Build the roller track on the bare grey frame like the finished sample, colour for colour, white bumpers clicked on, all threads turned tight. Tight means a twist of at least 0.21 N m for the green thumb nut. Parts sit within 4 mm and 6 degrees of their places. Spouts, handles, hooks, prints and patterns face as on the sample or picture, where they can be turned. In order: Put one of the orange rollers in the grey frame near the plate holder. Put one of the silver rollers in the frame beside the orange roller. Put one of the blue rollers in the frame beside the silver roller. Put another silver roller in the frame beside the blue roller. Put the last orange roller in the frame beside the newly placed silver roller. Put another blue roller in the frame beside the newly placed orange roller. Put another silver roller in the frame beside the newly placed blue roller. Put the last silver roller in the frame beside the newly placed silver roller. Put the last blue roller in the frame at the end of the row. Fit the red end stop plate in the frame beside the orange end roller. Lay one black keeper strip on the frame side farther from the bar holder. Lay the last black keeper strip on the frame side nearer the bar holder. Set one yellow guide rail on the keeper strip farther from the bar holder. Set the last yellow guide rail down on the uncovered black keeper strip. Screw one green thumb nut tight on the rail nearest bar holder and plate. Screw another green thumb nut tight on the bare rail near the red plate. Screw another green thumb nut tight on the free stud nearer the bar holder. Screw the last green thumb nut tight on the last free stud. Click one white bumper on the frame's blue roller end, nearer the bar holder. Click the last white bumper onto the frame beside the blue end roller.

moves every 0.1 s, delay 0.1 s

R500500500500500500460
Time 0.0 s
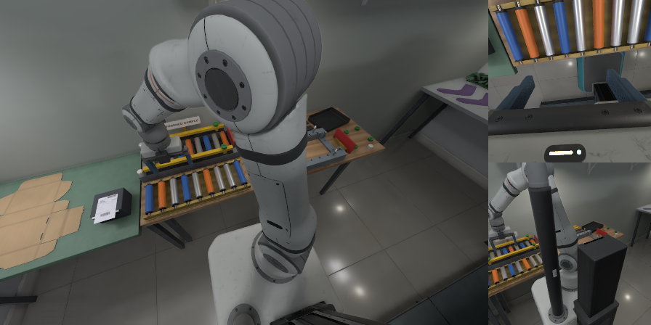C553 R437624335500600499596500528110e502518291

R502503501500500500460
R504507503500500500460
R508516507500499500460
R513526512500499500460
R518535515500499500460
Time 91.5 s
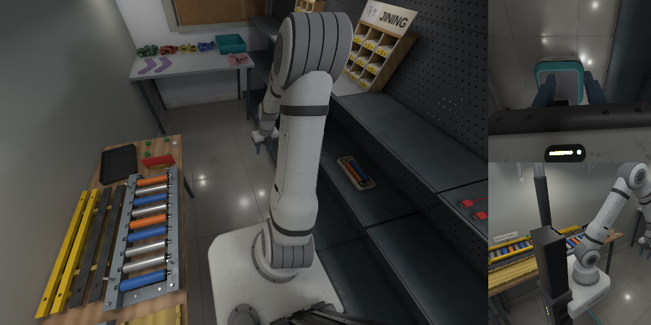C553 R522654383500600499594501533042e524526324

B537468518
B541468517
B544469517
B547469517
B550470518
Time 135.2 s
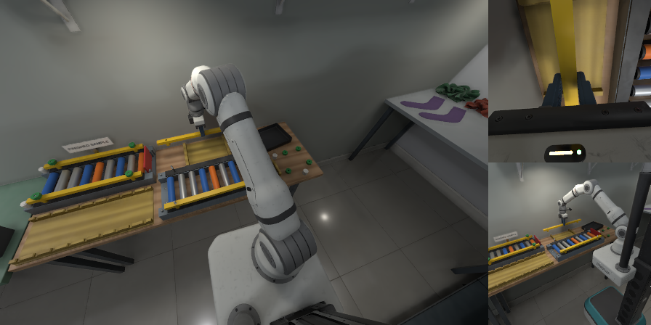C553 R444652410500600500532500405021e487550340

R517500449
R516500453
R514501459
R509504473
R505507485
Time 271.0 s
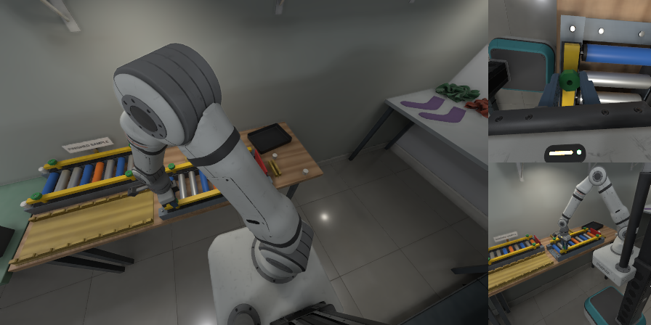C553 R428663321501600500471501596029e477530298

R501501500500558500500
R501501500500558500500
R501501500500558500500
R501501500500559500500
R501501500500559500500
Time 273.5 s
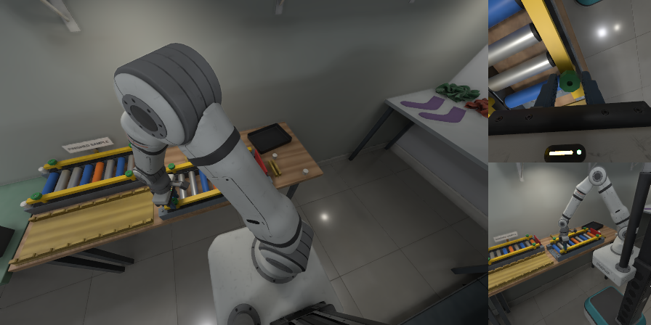C553 R428663321500600499520499402037e477530298

R500500500500442500500
R500500500500442500500
R500500500500443500500
R500499500500443500500
R500499500500442500500
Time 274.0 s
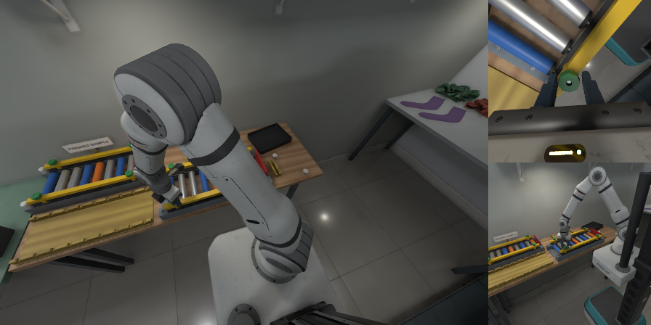C553 R428663321500600499595500468037e477530298

R500500500500442500500
R500500500500442500500
R500500500500442500500
R500500499500443500500
R500500499500443500500
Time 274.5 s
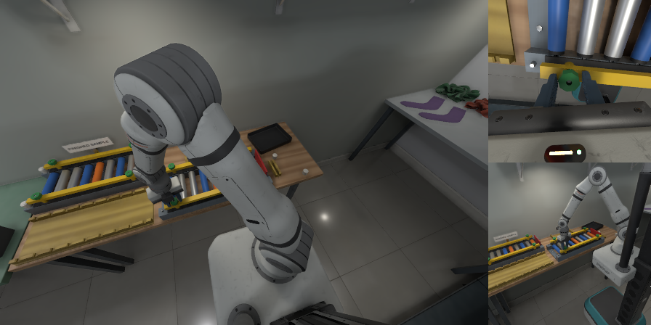C553 R428663321500600499575500566037e477530298

R500500500500442500500
R500500500500442500500
R500500500500443500500
R500500500500443500500
R500499500500442500500
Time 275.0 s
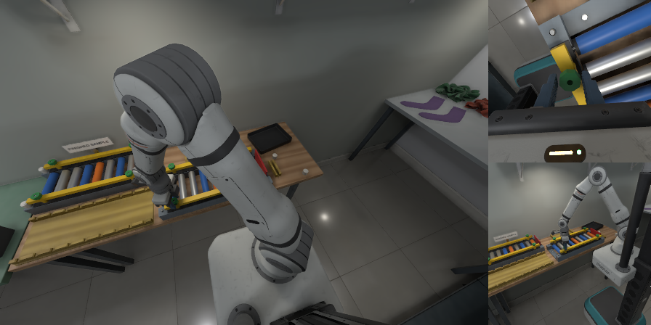C553 R428663321501600499481501598037e477530298

R500499500500442500500
R500500500500442500500
R500500500500442500500
R500500500500443501500
R500500500500443501500
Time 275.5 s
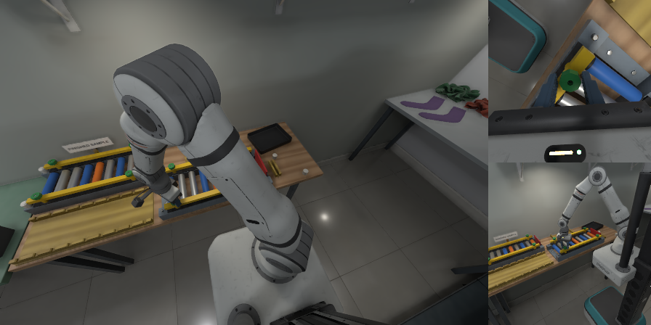C553 R428663321501600499405501532037e477530298

R500500500500442500500
R500500500500445500485
R500500500500463500500
R501499500500482500500
R500499500500493500500
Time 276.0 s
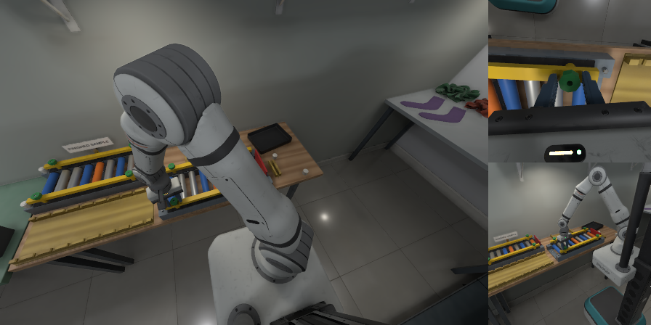C553 R428663321501600499414500450030e477530298

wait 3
R501500500500501500490
hold
R501500500500500500500
hold
R501500500500504500500
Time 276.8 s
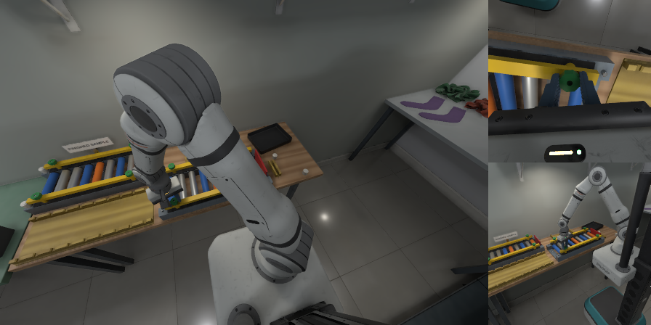C553 R428663321501600499415500447029e477530298

R501500500500523500500
R501500500500544500500
R501500500500556500500
R501500500500558500500
R501500500500558500500
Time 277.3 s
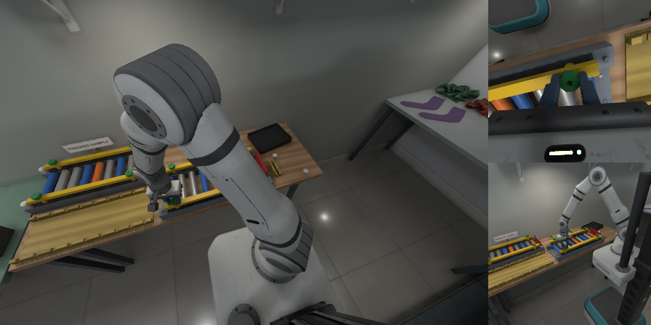C553 R428663321500600499400500496029e477530298

R501500500500558500500
R501500500500558500500
R501500500500558500500
R501500500500559500500
R501500500500559499500
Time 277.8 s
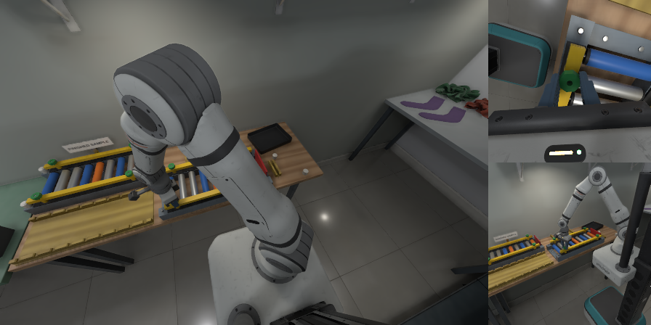C553 R428663321500600499456501590029e477530298

R501500500500558499500
R501500500500558500500
R501500500500558500500
R501500499500558499500
R501500499500557500500
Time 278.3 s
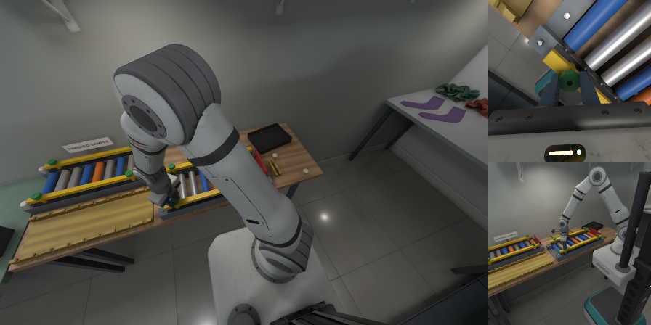C553 R428663321500600500556500583029e477530298

R501500499500557500500
R501500499499558500500
R501500499499558500500
R501500499500558500500
R501500499500558500500
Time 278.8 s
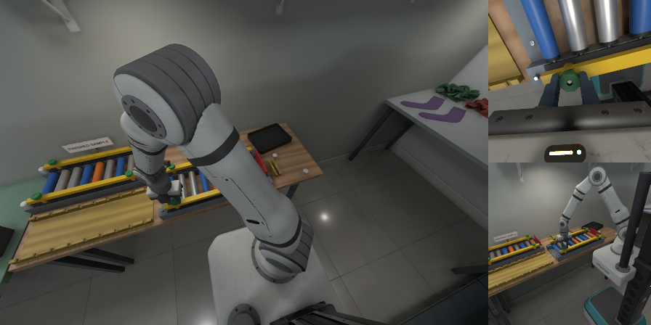C553 R428663321500600500600500493029e477530298

R501500499499558500500
R501500499499557500500
R501500499500557500500
R500500499500558500500
R500500499500558500500
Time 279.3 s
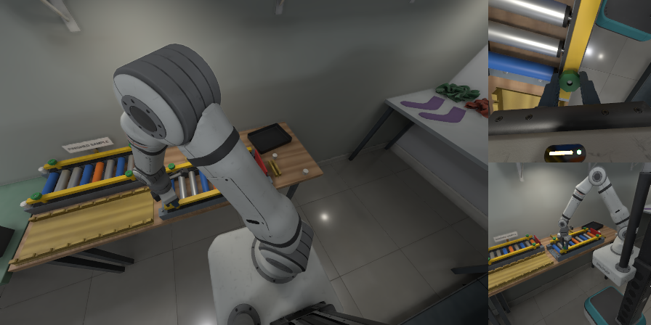C553 R428663321501600500544500410029e477530298

R500500499500555500500
R500500500500538500500
R500500500500520500510
R500500500500507500508
R500500500500502500500
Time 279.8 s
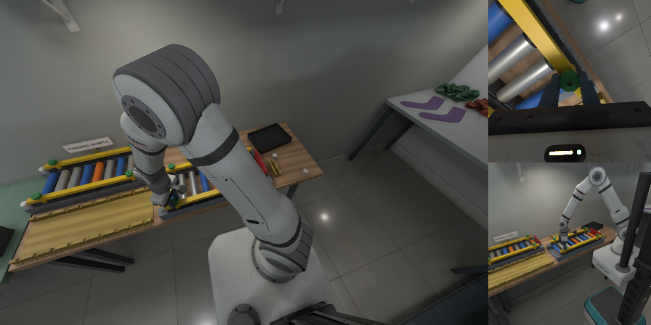C553 R428663321501600500477500403029e477530298

hold
R500499500500496500500
R500499500500477500500
R500500500500456500500
R500500500500444500500
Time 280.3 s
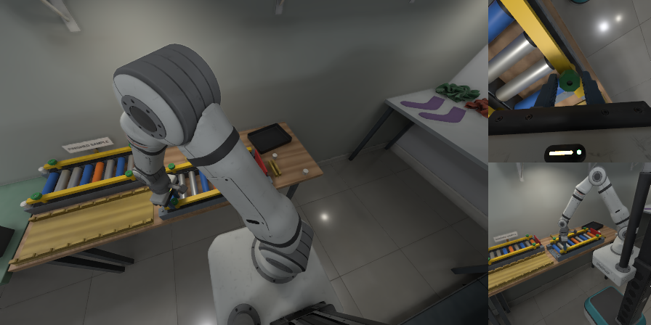C553 R428663321501600500498500400037e477530298

R500500500500442500500
R500500500500442500500
R500500500499443500500
R500500500499443500500
R500500500500442500500
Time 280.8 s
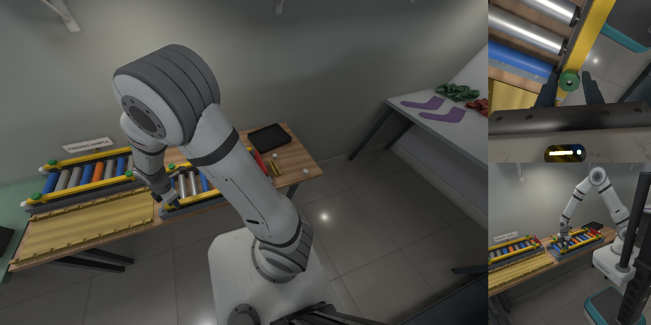C553 R428663321501600499585499448037e477530298

R501500500500442500500
R500499499500442500500
R500499500500443500500
R500500500500443500500
R500500500500442500500
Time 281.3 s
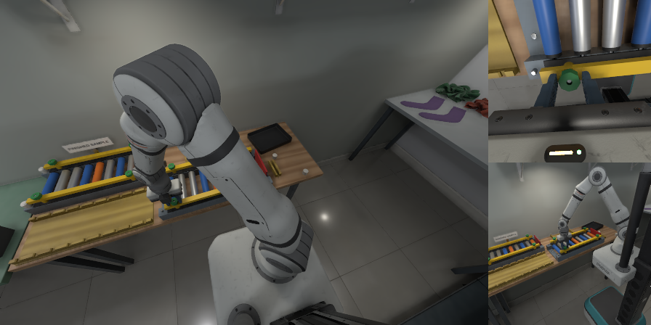C553 R428663321501600500588500548037e477530298

R500500500500442500500
R500500500500442500500
R500500500500443500500
R500500500500443500500
R500499500500442500500
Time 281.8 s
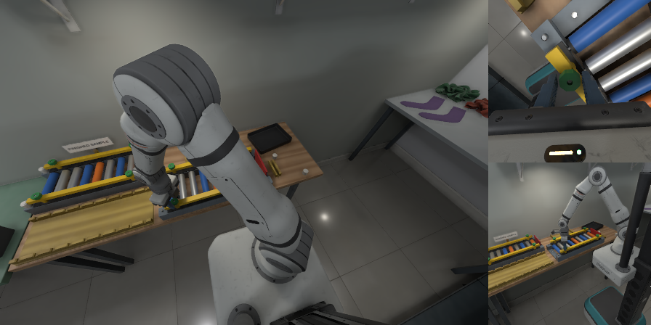C553 R428664321500600500502500600037e477530298

R500499500500442500500
R500500500500443500500
R500500500500443500500
R500500500500442500500
R500500500500442500500
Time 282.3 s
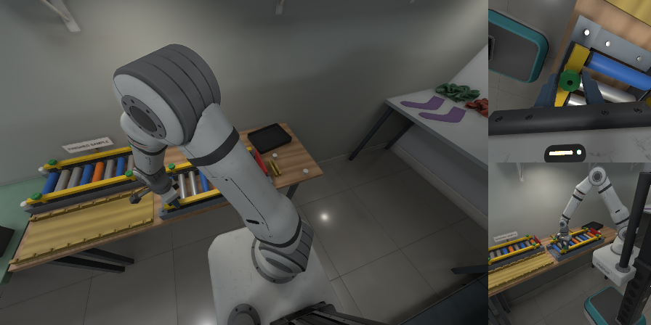C553 R428663321501600499415501552037e477530298

R501500500500442500500
R500500500500442500500
R500500500500446500485
R500500500500463500500
R500500500500482500500
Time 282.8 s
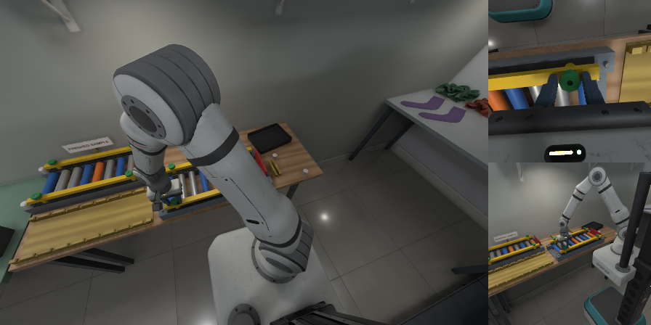C553 R428663321501600500410500456031e477530298

R501500500500494500500
hold
hold
R501500500500500500490
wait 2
R501500500500523500500
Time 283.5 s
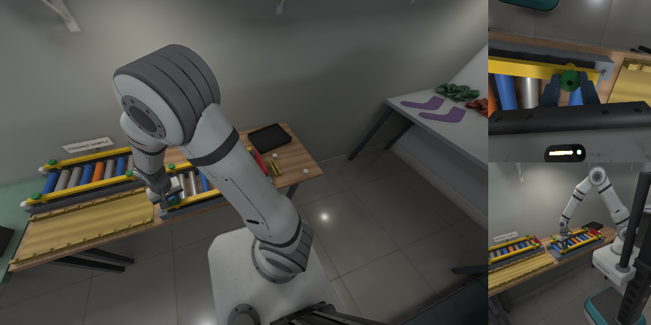C553 R428663321501600500415500448029e477530298

R501500500500547500500
R501500500500558500500
R501500500500558500500
R501500500500558500500
R501500500500559500500
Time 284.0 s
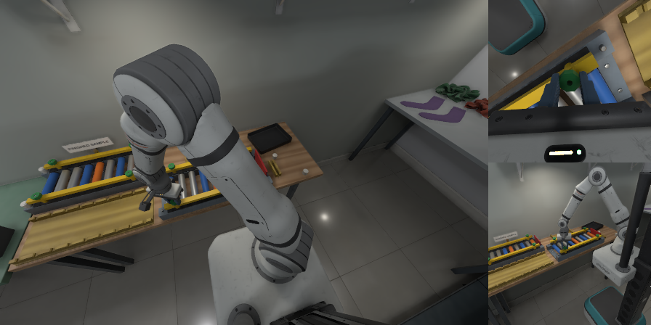C553 R428664321501600499407501538029e477530298

R501500500500559500500
R501500500500559500500
R501500500500559500500
R501500500500559500500
R501500500500559500500
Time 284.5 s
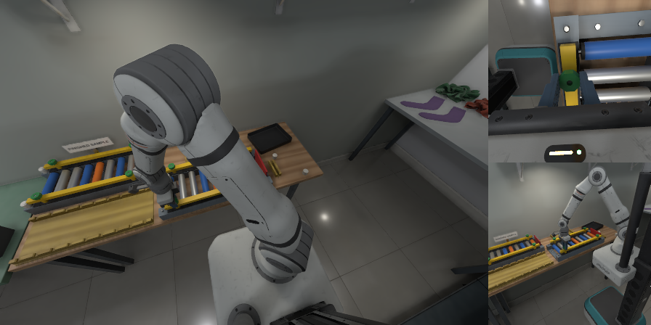C553 R428664321500600499477501597029e477530298

R501500500500559500500
R501500500500558500500
R501500500500558500500
R501500500500559499500
R501500500500559499500
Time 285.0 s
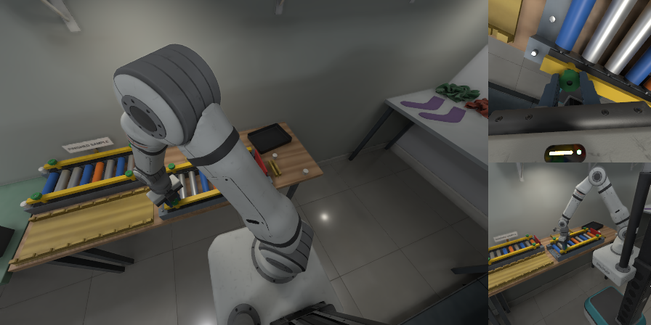C553 R428664321500600499579500561029e477530298

R501500500500558500500
R501500500500558500500
R501500500500558499500
R501500500500558500500
R501500500500558500500
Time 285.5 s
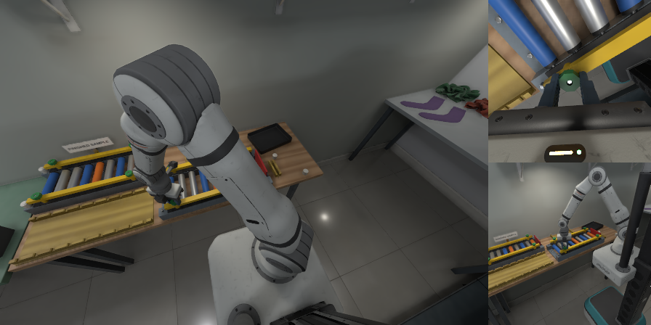C553 R428664321500600500592500461029e477530298

R501500500500558500500
R501500500500558500500
R501500500499557500500
R501500500500557500500
R501500500500554500500
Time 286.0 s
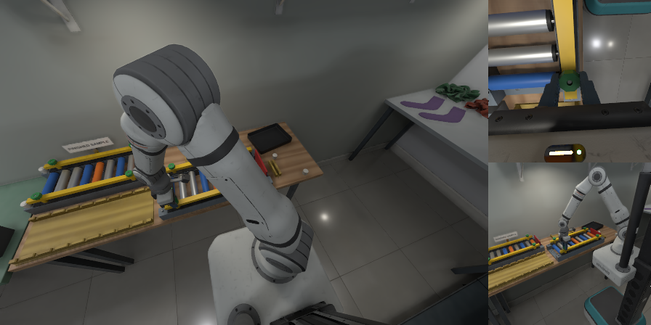C553 R428664321500600500513500401029e477530298

R501500500500538500500
R501500500500519500510
R501500500500506500508
hold
hold
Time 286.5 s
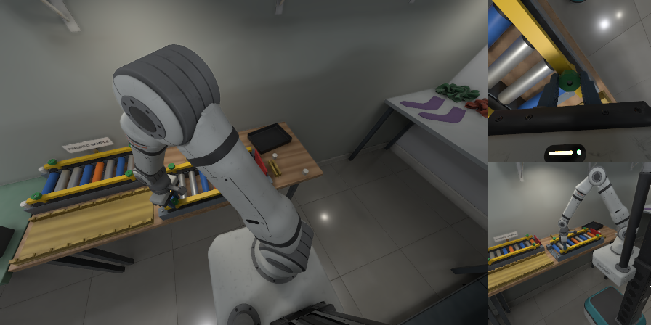C553 R428664321501600500477500403035e477530298

R500499500500496500500
R500499500500477500500
R500500500500456500500
R500500500500445500500
R499500499499442500500
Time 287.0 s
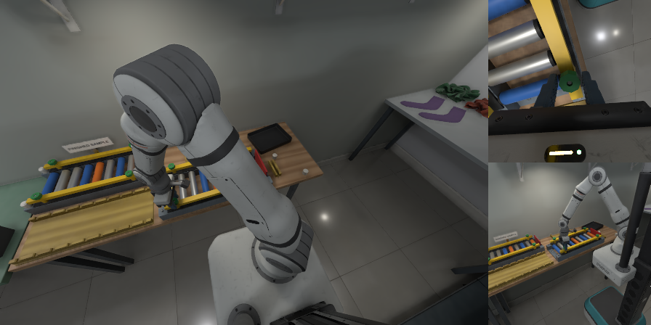C553 R428664321501600500529500404037e477530298

R500499500499442500500
R500500500500442500500
R500500500500442500500
R500500500500442500500
R500500500500443500500
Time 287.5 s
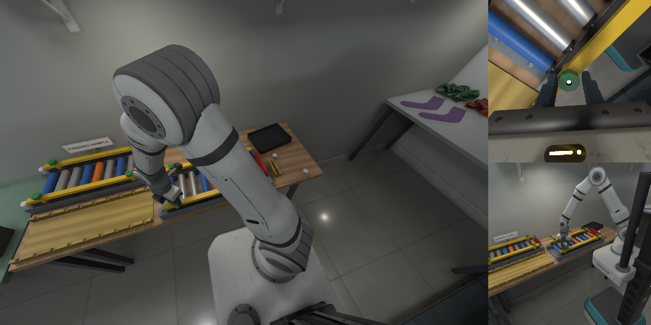C553 R428664321501600499598499478037e477530298

R500500500500443500500
R500500500500442500500
R500500500500442500500
R500500500500443500500
R500499500500443500500
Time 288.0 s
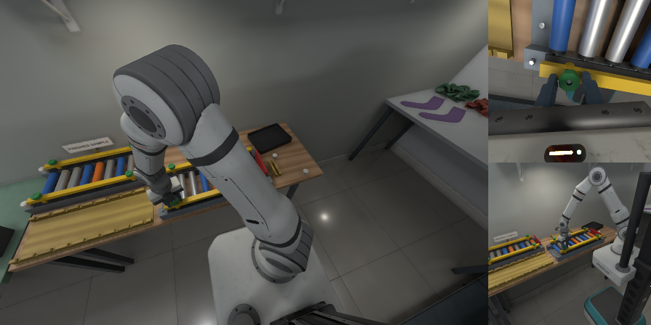C553 R428664321501600500568500573037e477530298

R500499500500442500500
R500500500500442500500
R500500500500442500500
R500500500500443500500
R500500500500443500500
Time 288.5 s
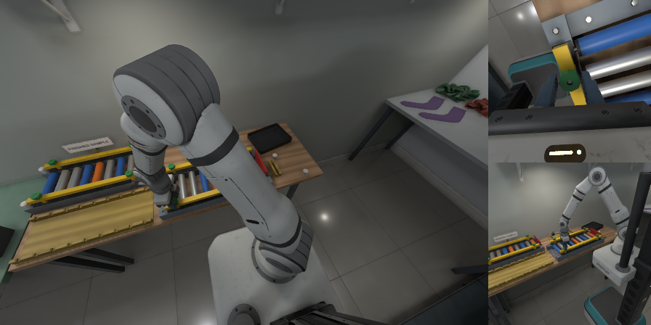C553 R428664321500600499471501596037e477530298

R500500500500442500500
R500500500500442500500
R501499500500442500500
R501499500500443500500
R500500500500443500500
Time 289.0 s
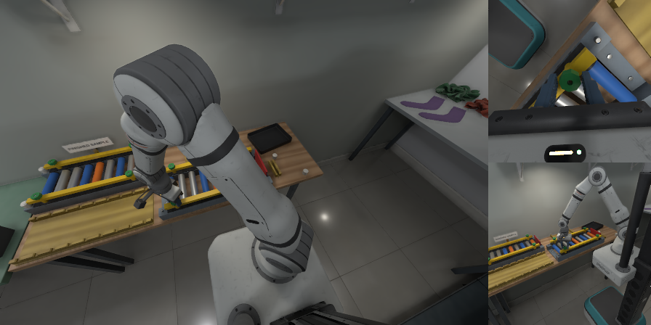C553 R428664321501600499405501533037e477530298

R500500500500442500500
R500500500500445500485
R500500500500462500500
R500500500500481500500
R500500500500493500500
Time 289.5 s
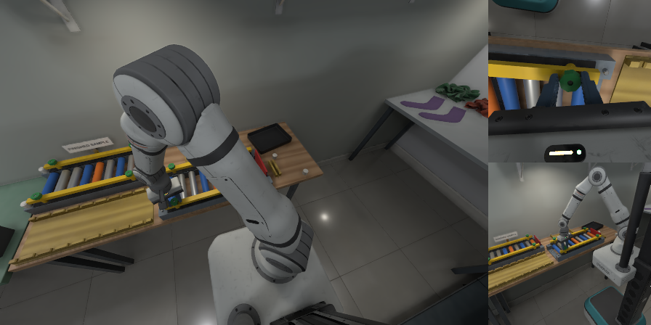C553 R428664321501600499414500450030e477530298

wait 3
R501500500500501500490
hold
hold
R501500500500524500500
R501500500500547500500
R501500500500557500500
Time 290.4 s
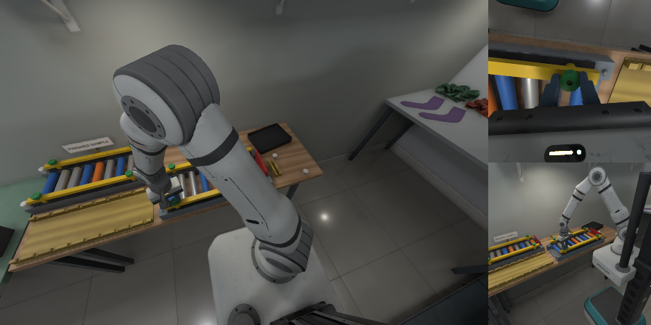C553 R428664321501600499406501466029e477530298

R501500500500558500500
R501500500500559500500
R501500500500559500500
R501500500500558500500
R501500500500558500500
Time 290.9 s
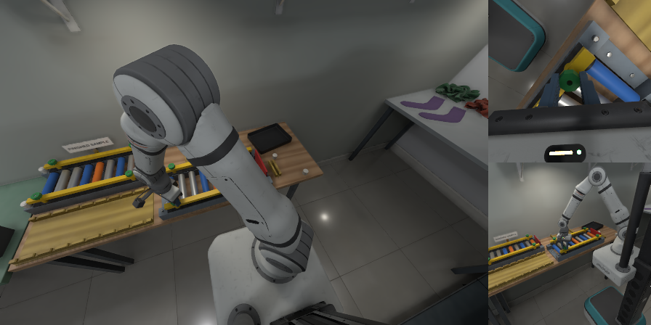C553 R428664321501600499417501556029e477530298

R501500500500558500500
R501500500500558500500
R501500500500558500500
R501500500500558500500
R501500500500558499500
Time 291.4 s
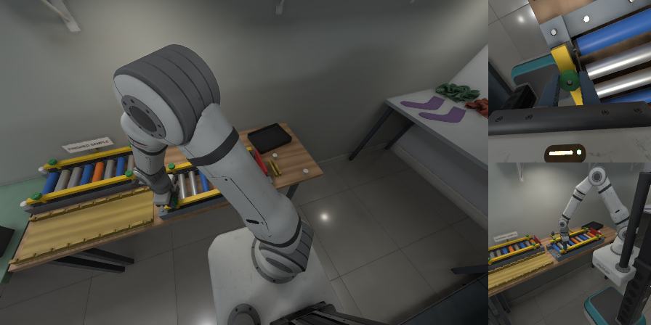C553 R428664321500600499517501599029e477530298

R501500500500559499500
R501500500500558499500
R501500500500558499500
R501500500500558499500
R501500500500558499500
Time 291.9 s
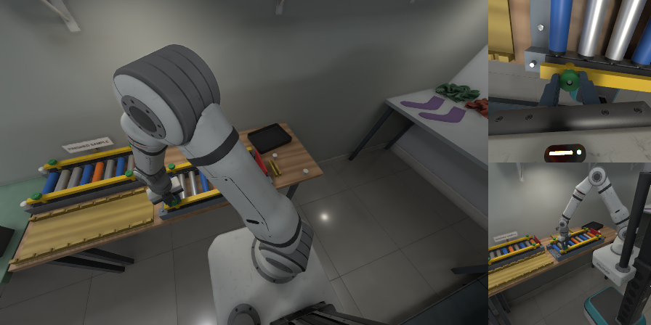C553 R428664321500600500590500543029e477530298

R501500500500557500500
R501500500500557500500
R501500500499558500500
R501500500499558500500
R501500500499558500500
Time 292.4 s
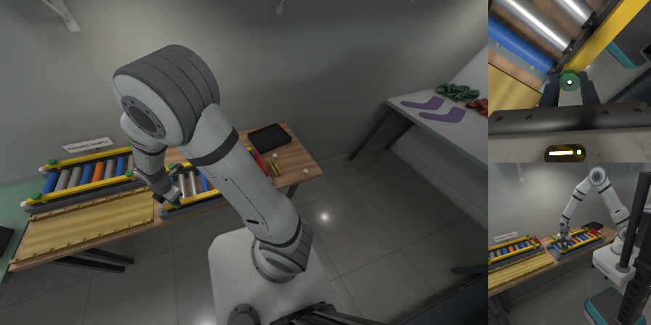C553 R428664321500600500576500435029e477530298

R501500500499558500500
R501500500499558500500
R501500500499554500500
R501500500499538500500
R501500500499520500510
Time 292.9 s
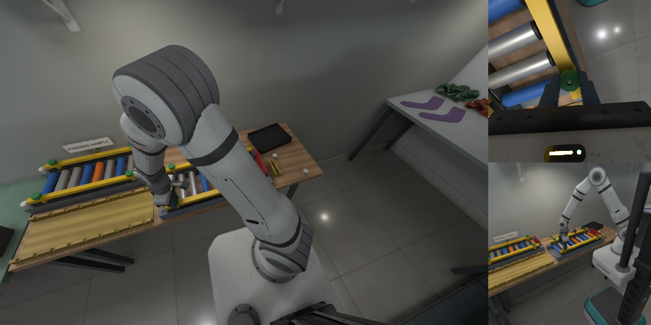C553 R428664321501600500487500401029e477530298

R501500500499507500508
hold
R501500500499500500500
R500499499500496500500
R499499499500477500500
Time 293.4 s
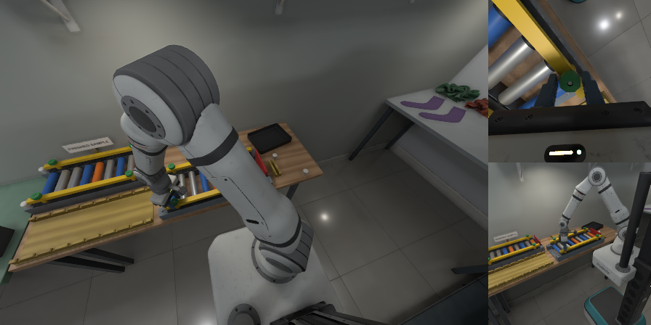C553 R428664321501600499477500403037e477530298

R500500500500456500500
R500500500500445500500
R500500500500442500500
R500500500499442500500
R500500500499442500500
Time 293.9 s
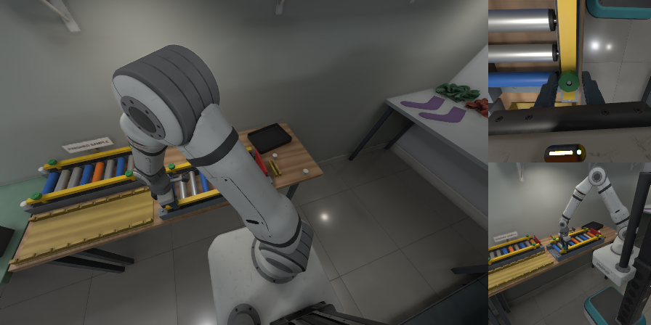C553 R428664321501600500557499418037e476530298

R500500500500442500500
R500499500500442501500
R500499500500443500500
R500500500500443500500
R500500500500442500500
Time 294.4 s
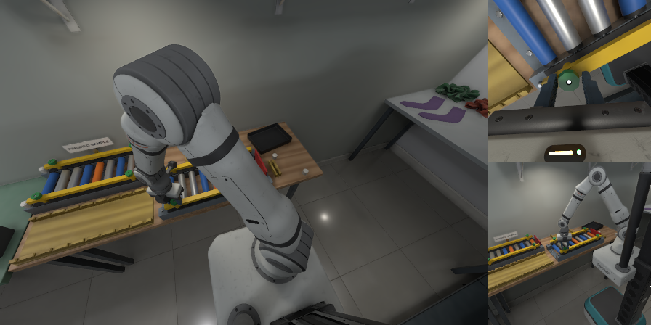C553 R428664321501600500600499508037e477530298

R500500500500442500500
R500500500500443500500
R500500500500443500500
R500500500500442500500
R500500500500442500500
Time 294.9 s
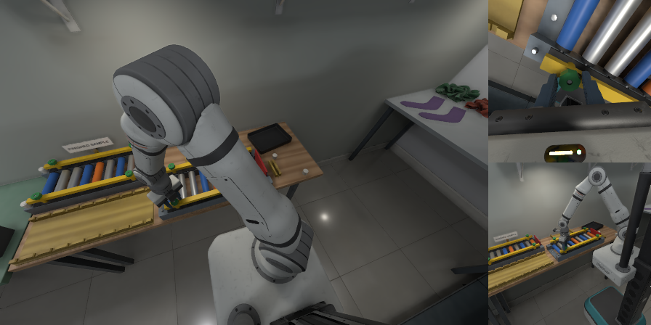C553 R428664321500600499543500590037e477530298

R500500500500442500500
R500500500500442500500
R500499500500443500500
R500499500500443500500
R500500500500442500500
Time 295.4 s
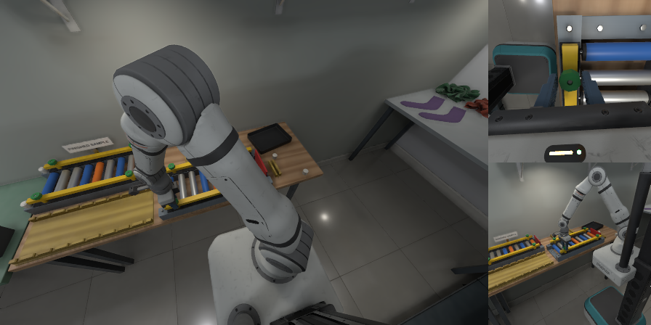C553 R428664321500600499452501588037e477530298

R500500500500442500500
R500500500500442500500
R500500500500443500500
R500500500500443500500
R500500500500446501485
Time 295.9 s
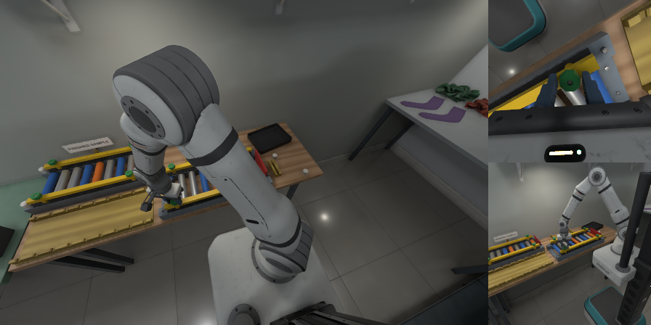C553 R428664321501600499400501492037e476531298

R500500500500461501500
R501499500500480500500
R500499500500493500500
R501500500500498500500
hold
